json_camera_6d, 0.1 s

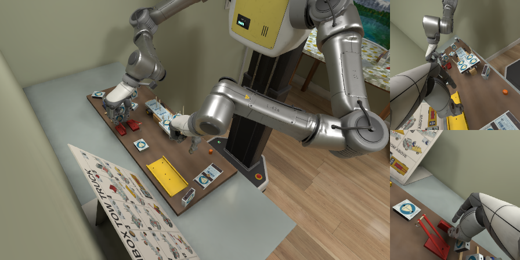R -287 -38 878, -12 74 66, -73 38 -56, 7, tips 16 34 135, 17 67 136, 6 47 80, -11 43 72. L -31 45 732, -7 71 71, 69 55 -48, 27, tips 14 -20 134, 17 -80 135, 7 -47 80, -11 -43 71. Base. Camera 1535, 7 -71 -70
{"right": {"position": [-0.287, -0.038, 0.878], "rotation": [0.670, 0.556, -0.493, -0.732, 0.385, -0.562], "gripper": 0.007, "thumb": [0.016, 0.034, 0.135], "index": [0.017, 0.067, 0.136], "middle": [0.006, 0.047, 0.080], "ring": [-0.011, 0.043, 0.072]}, "left": {"position": [-0.031, 0.045, 0.732], "rotation": [0.723, -0.450, 0.524, 0.687, 0.548, -0.478], "gripper": 0.027, "thumb": [0.014, -0.020, 0.134], "index": [0.017, -0.080, 0.135], "middle": [0.007, -0.047, 0.080], "ring": [-0.011, -0.043, 0.071]}, "base": [0.000, 0.000, 0.000]}

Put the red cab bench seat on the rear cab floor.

{"right": {"position": [-0.288, -0.032, 0.884], "rotation": [0.670, 0.555, -0.493, -0.732, 0.385, -0.562], "gripper": 0.007, "thumb": [0.015, 0.034, 0.135], "index": [0.016, 0.067, 0.136], "middle": [0.006, 0.048, 0.080], "ring": [-0.011, 0.043, 0.072]}, "left": {"position": [-0.031, 0.045, 0.732], "rotation": [0.723, -0.450, 0.524, 0.687, 0.548, -0.478], "gripper": 0.027, "thumb": [0.014, -0.020, 0.134], "index": [0.017, -0.080, 0.135], "middle": [0.007, -0.047, 0.079], "ring": [-0.011, -0.043, 0.071]}, "base": [0.000, 0.000, 0.000]}
